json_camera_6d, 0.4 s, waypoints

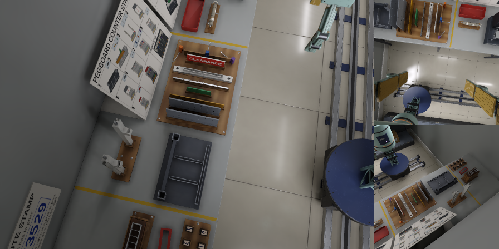R 411 -323 957, 0 32 95, 22 -92 31, 176. Camera 1096, 0 -32 -95
{"arm": {"position": [0.411, -0.323, 0.957], "rotation": [-0.976, -0.208, 0.068, 0.219, -0.925, 0.311], "gripper": 0.176}}

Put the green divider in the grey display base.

{"arm": {"position": [0.401, -0.318, 0.961], "rotation": [-0.976, -0.208, 0.068, 0.219, -0.925, 0.311], "gripper": 0.136}}
